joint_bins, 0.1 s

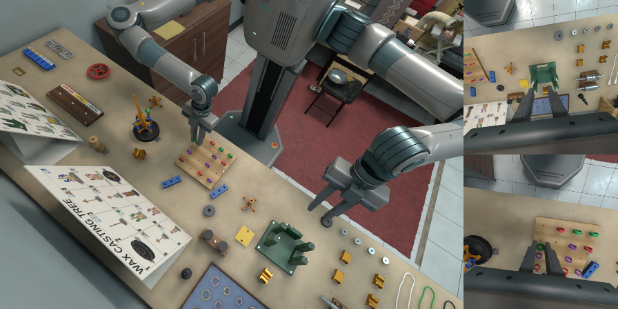R joints 80 20 -94 112 -111 86 -87, 549 -19 908, 14 0 -99, 0 100 0, 21. L joints 108 70 -97 108 -91 85 -142, 605 455 1120, 26 0 -97, 0 100 0, 35. Torso joints 760. Base. Camera 906 287 1696, -44 -18 -88, -58 81 12

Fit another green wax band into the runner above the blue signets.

130 131 131 126 131 133 145 0 128 128 128 128 128 128 128 70 128 128 128 128
